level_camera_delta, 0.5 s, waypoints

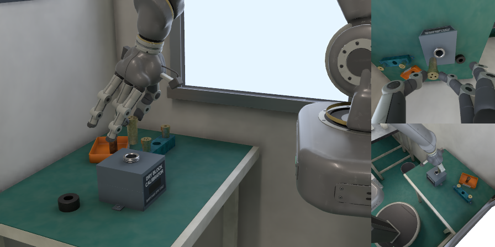R -132 323 974, -28 94 22, -60 1 -80, 23, tips 0 -25 175, 30 94 177, 0 21 178, -30 95 176. Camera 1377, -1 33 94, 100 2 0

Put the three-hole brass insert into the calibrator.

R497515478499495501485t500527488i500500500m500459478
